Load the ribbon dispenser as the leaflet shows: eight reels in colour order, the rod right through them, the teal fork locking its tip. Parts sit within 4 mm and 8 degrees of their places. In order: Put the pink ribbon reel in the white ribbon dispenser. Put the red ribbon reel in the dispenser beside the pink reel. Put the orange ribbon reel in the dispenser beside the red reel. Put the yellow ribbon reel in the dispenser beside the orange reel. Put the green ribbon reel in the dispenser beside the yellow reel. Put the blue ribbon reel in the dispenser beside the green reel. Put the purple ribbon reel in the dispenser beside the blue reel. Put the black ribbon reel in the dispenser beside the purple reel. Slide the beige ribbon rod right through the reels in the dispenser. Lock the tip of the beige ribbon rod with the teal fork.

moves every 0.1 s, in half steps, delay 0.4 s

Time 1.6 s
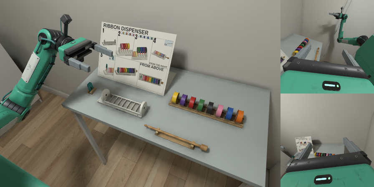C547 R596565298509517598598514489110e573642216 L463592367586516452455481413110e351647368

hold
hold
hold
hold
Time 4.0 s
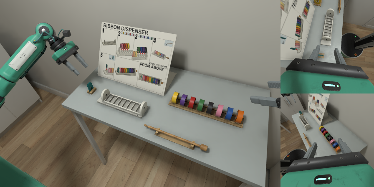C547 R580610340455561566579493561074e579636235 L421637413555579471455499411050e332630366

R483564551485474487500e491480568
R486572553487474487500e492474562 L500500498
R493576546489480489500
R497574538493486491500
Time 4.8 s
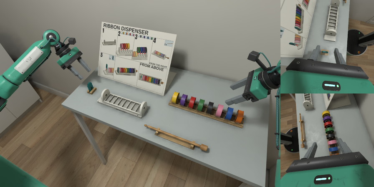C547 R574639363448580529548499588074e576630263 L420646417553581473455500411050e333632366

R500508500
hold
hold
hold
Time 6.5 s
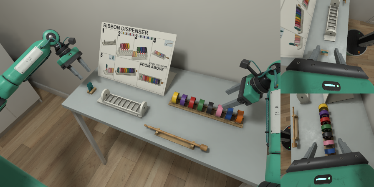C547 R575649367448581527545500589074e573631268 L420646417553581473455500411050e333632366

R498540496
R500528498
R500514498500500500471
R500504498
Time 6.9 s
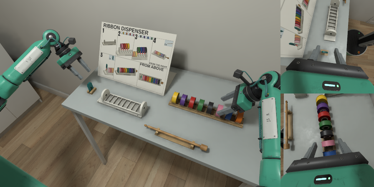C547 R573663368448581526545500589074e571636267 L420646417553581473455500411050e333632366

hold
hold
hold
hold
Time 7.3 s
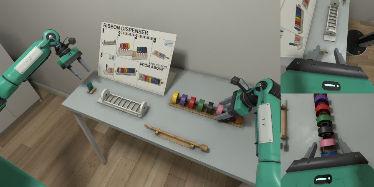C547 R573670368448581526545500589074e570639266 L420646417553581473455500411050e333632366

hold
hold
hold
hold
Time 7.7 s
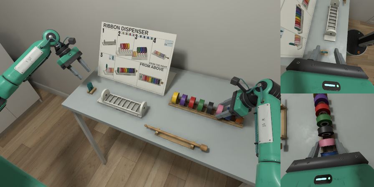C547 R573670368448581526545500589055e570639266 L420646417553581473455500411050e333632366

R498486498
R498466498
R496442498
R488418499
R466422506
R431446513
R405472518
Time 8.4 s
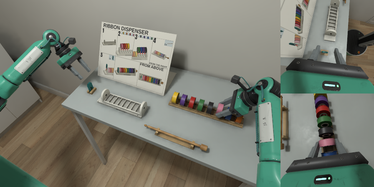C547 R573667368448581526545500589055e570637266 L420646417553581473455500411050e333632366

R396488521
R396496521
R395500519
R396498519
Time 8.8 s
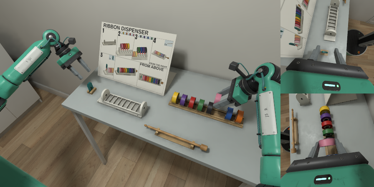C547 R567653369448581527545500589055e572634268 L420646417553581473455500411050e333632366

R395498519
R394498521
R396498521
R396498521
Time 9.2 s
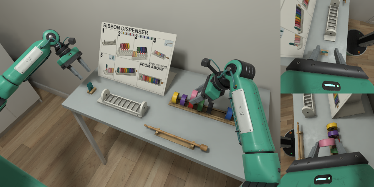C547 R542651374448582526545500589055e567638272 L420646417553581473455500411050e333632366

R396498519
R396496519
R396496519
R396498519
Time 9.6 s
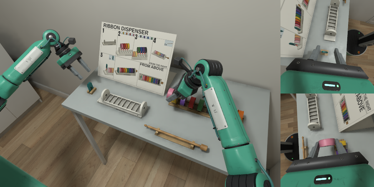C547 R521651379448582526545500589055e561641280 L420646417553581473455500411050e333632366

R396498519
R401498517
R403498518
R413498516
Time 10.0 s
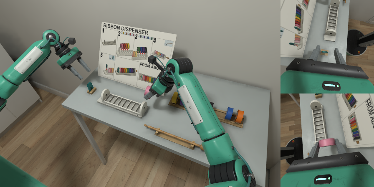C547 R495651384448582526545500589055e552642289 L420646417553581473455500411050e333632366

R433498512
R456498505
R472496502
R486496501
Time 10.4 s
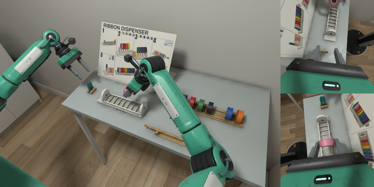C547 R472651389448582526545500589055e541642299 L420646417553581473455500411050e333632366

hold
hold
R500498496
hold
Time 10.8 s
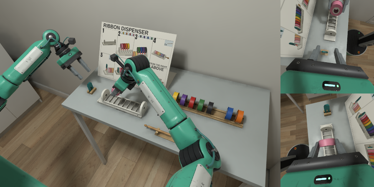C547 R460651391448582526545500589055e534642304 L420646417553581473455500411050e333632366

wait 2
R492500501
R473502512
R456512521
R444530526
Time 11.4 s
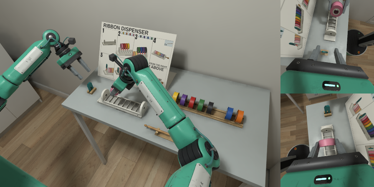C547 R459651391448581526545500589055e534641304 L420646417553581473455500411050e333632366

R450544523
R471546512
R490540503
R498528498
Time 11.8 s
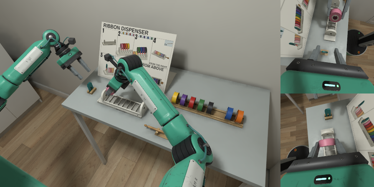C547 R452654395448581526545500589055e529641307 L420646417553581473455500411050e333632366

R500516498
hold
hold
hold
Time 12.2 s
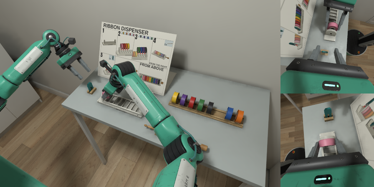C547 R446664398448581526545500589055e523643308 L420646417553581473455500411050e333632366

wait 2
R502500496
R502504496
R502506496
R502506498
R502506498
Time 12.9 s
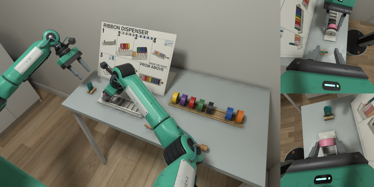C547 R446665398448581526545500589055e523644308 L420646417553581473455500411050e333632366

R500508496
R500508496
R500506498
R502504498
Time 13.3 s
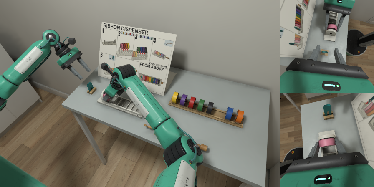C547 R447666398448581526545500589055e523645307 L420646417553581473455500411050e333632366

hold
hold
R500500498500498498514
R500500498500498498511
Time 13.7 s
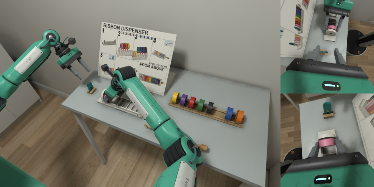C547 R447669398448581526545500589055e523646307 L420646417553581473455500411050e333632366

R500500498500500500500
hold
R500486496
R500466496
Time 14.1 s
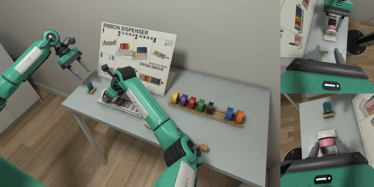C547 R447669398448582526545500589060e523645307 L420646417553581473455500411050e333632366

R510448495
R526434494
R553442489500500500509
R579472483
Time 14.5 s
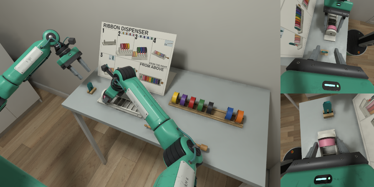C547 R446668398448582526545500589066e523645307 L420646417553581473455500411050e333632366

R598492480
R602500481500500502500
R600502481
R598502480
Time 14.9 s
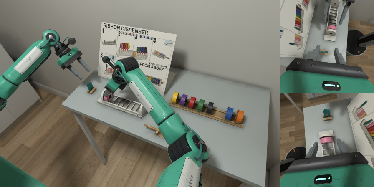C547 R453656397449582526545500589068e528640308 L420646417553581473455500411050e333632366

R598502480
R600502481
R602502481
R600502479
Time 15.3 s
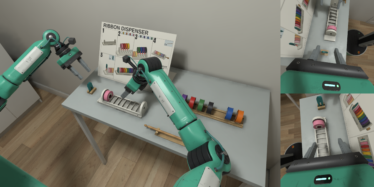C547 R475656394448581526545500589075e542640300 L420646417553581473455500411050e333632366

R600502479
R600502481
R600502481
R602500481
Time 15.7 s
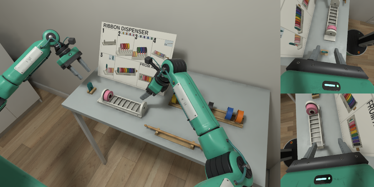C547 R497657390448581526545500589075e553639291 L420646417553581473455500411050e333632366

R598502480
R594502480
R579502483502500500500
R559500488
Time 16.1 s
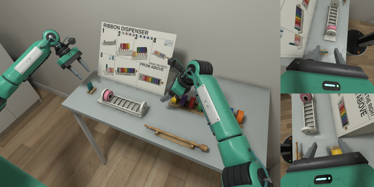C547 R519657386448581526545500589075e561637283 L420646417553581473455500411050e333632366

R539500491
R526500494
R516498495
R506498496
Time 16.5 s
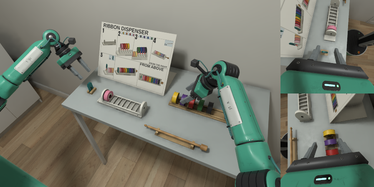C547 R537658383448581526545500589075e567634277 L420646417553581473455500411050e333632366

hold
hold
hold
hold
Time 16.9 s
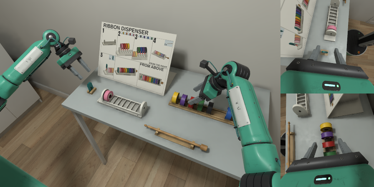C547 R546658381448581527545499590075e568633276 L420646417553581473455500411050e333632366

R500508498
R500526498
R498540498
R498544498
R500538498
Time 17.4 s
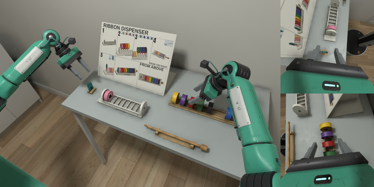C547 R546659381448581527545499589075e568633276 L420646417553581473455500411050e333632366

R500526498
R500512498500500500471
hold
hold
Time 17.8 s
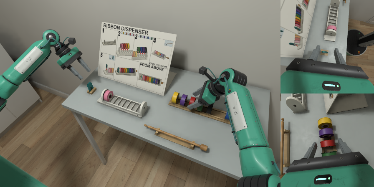C547 R546668381448581527545500589075e567636275 L420646417553581473455500411050e333632366

R498498498
hold
hold
R500498498
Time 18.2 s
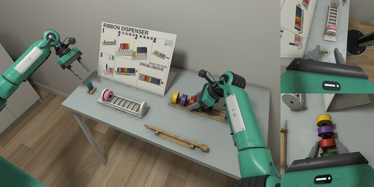C547 R546670382448581526545500589055e566637275 L420646417553581473455500411050e333632366

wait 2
R500488498
R500466498
R496440498
R490420497
R468422502
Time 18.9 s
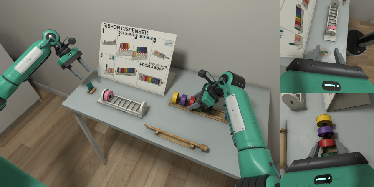C547 R546670382448581526545500589055e566637275 L420646417553581473455500411050e333632366

R433444508
R407472512
R397488515
R395498515
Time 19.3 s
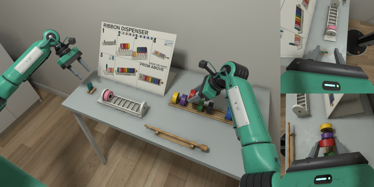C547 R544656382448581527545499589055e568633276 L420646417553581473455500411050e333632366

R395500513
R395498513
R397498513
R395500513
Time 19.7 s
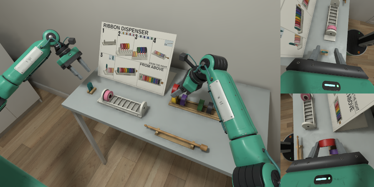C547 R524651385448581526545500589055e565632281 L420646417553581473455500411050e333632366

R395500513
R395498513
R397498513
R397498513
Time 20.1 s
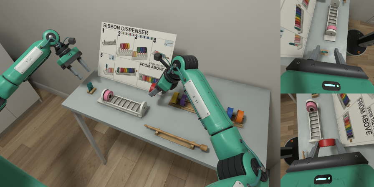C547 R500652388448581526545500589055e558635289 L420646417553581473455500411050e333632366

R397500511
R403508512
R411524512
R433538508
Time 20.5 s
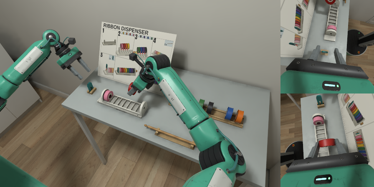C547 R476652392448581526545500589055e548635298 L420646417553581473455500411050e333632366

R464544504
R486540499
R498530498
R500516496
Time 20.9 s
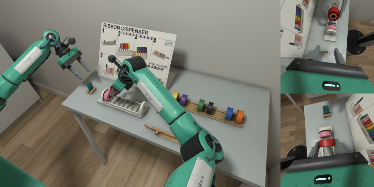C547 R457655395448581526545500590055e536636306 L420646417553581473455500411050e333632366

hold
hold
R502498498
hold
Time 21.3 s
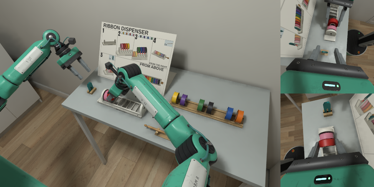C547 R452664396448581526545500589055e532640306 L420646417553581473455500411050e333632366

hold
hold
R500500498
R500504498
R500506498
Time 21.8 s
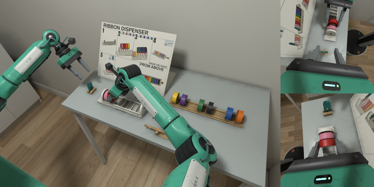C547 R452665396448581526545500589055e532640306 L420646417553581473455500411050e333632366

R500508498
R500508498
R500508496
R502506496
R502506498
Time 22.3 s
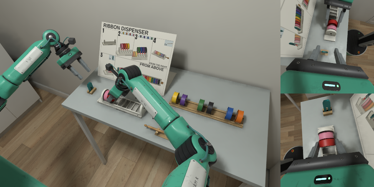C547 R452666396448581526545500589055e532641306 L420646417553581473455500411050e333632366

R500504498
hold
hold
hold
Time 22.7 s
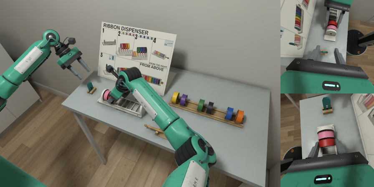C547 R452668396448581526545500589055e531642305 L420646417553581473455500411050e333632366

R502500498500500500514
R502500498500500500511
hold
hold
R500486496
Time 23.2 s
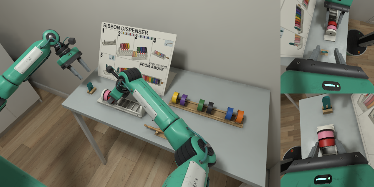C547 R452669396448581526545500589055e531642305 L420646417553581473455500411050e333632366

R500464496
R512446495
R531434488
R559444482500500500509
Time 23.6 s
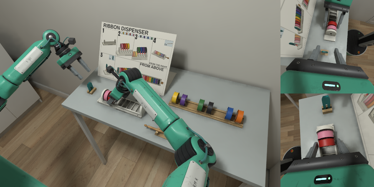C547 R452669396448581526545500589066e531642305 L420646417553581473455500411050e333632366

R586472476
R602494471
R604500469
R602500471
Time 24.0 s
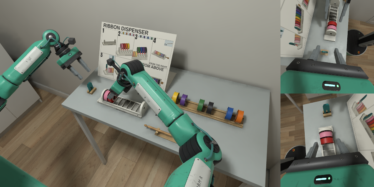C547 R457657394448581527545499589069e535638306 L420646417553581473455500411050e333632366

R600502471
R600502471
R604500469
R604500469
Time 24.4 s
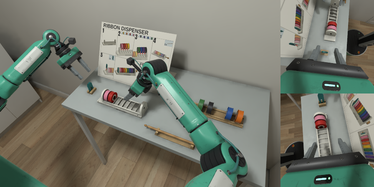C547 R479655389448581527545500589075e549636297 L420646417553581473455500411050e333632366

R602502469
R604502469
R602500471498500498500
R604502471
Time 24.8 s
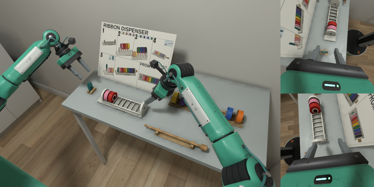C547 R502656383448581527545500589075e560636285 L420646417553581473455500411050e333632366

R604500471
R602502469
R602502469
R602500471
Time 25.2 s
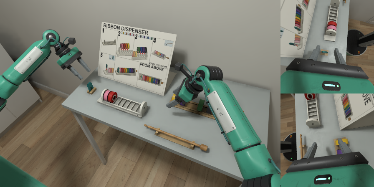C547 R525657376448582526545500589075e569633274 L420646417553581473455500411050e333632366

R602500471
R600502471
R604502469
R598500470500500498500
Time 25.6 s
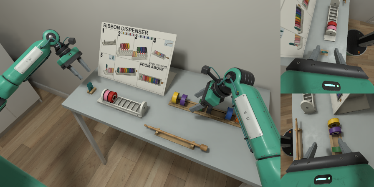C547 R548657370448581526545500589075e575630265 L420646417553581473455500411050e333632366

R596500472
R582500477
R563502480
R541500485
